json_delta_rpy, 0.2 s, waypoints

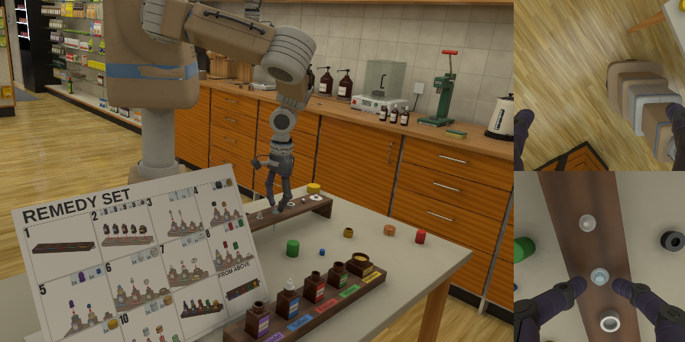R 314 -277 91, 0 0 -100, -27 96 0, 24, tips 0 -20 146, 0 20 147. L 345 324 417, 0 0 -100, 0 -100 0, 126, tips 0 75 146, 0 -74 147. Base. Camera 0 -1280 547, 23 92 -33, 97 -22 6

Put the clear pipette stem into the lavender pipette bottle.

{"right": {"position": {"x": 0.1, "y": 0.2, "z": -9.1}, "grip": 0.13, "thumb": {"thumb_x": 0.0, "thumb_y": 3.9, "thumb_z": 0.0}, "index": {"index_x": 0.0, "index_y": -4.9, "index_z": 0.0}}, "left": {"position": {"x": -0.1, "y": -0.2, "z": 0.0}}}
